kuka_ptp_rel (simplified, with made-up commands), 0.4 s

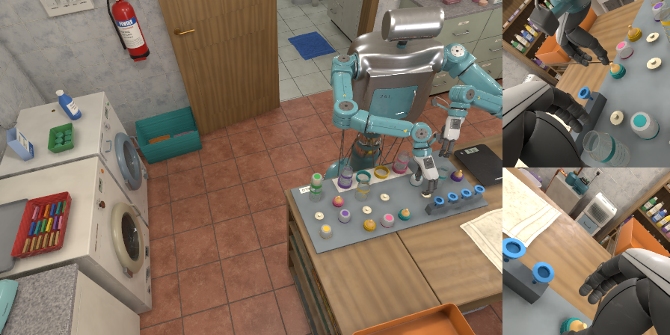R joints 94 15 -89 83 56 -72 63, 592 -14 1013, -1 0 -100, 99 17 -1, 47, tips 15 16 124, 21 78 125, 4 78 125. L joints 70 37 -55 131 50 -99 57, 437 111 1047, 0 0 -100, -95 30 0, 63, tips 15 -8 124, 21 -86 125, 4 -85 125. Torso joints 322. Base. Camera 1315 -613 2063, -64 -5 -76, 3 100 -9

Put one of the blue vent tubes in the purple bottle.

R: PTP_REL {A1 -2.44, A2 -12.86, A3 0.38, A4 -19.86, A5 0.12, A6 5.61, A7 -7.68}
R: GRIP(47.0)
L: PTP_REL {A1 -1.57, A2 12.38, A3 8.01, A4 -3.22, A5 8.70, A6 7.01, A7 -11.65}
L: GRIP(62.9)
